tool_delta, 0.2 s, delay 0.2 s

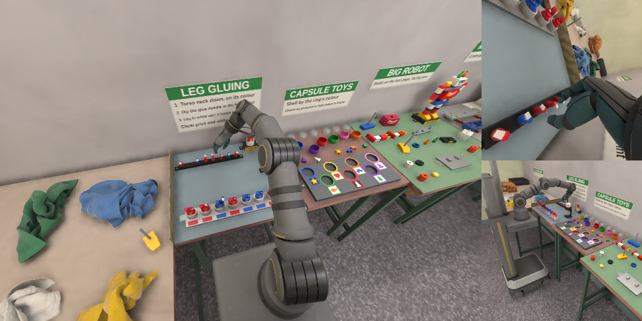R -91 567 574, -19 95 24, -78 1 -63, 17, tips 13 19 105, 13 60 106, 5 36 62. Base. Head -15 48. Camera 1442, 0 74 67, 100 0 0

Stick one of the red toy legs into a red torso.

R506499516499500496491t501505500i500495499m500500500 B500500500
